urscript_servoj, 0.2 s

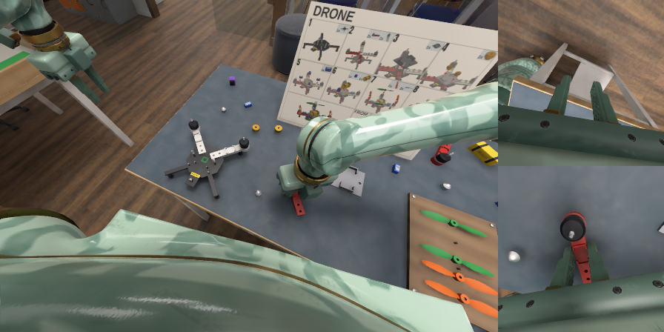R joints 106 22 -110 129 107 -86 107, 327 -64 16, 0 0 -100, 43 -90 0, 19. L joints 75 82 -56 94 130 -124 -33, 437 519 121, 0 0 -100, 100 3 0, 31. Torso joints 276. Base. Head 14 62. Camera 154 16 432, 46 12 -88, 25 -97 0
servoj([1.8459, 0.3862, -1.9280, 2.2590, 1.8717, -1.5015, 1.8736]) # right
rq_move(211) # right
servoj([1.3144, 1.4253, -0.9719, 1.6481, 2.2777, -2.1665, -0.5833]) # left
rq_move(183) # left
set_torso([0.276])
set_base([0.000, 0.000, 0.0000])
set_head([0.2489, 1.0780])

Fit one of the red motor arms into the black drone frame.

servoj([1.8928, 0.3831, -1.8847, 2.2691, 1.9541, -1.5268, 1.7535]) # right
rq_move(234) # right
servoj([1.3137, 1.4269, -0.9718, 1.6490, 2.2775, -2.1649, -0.5847]) # left
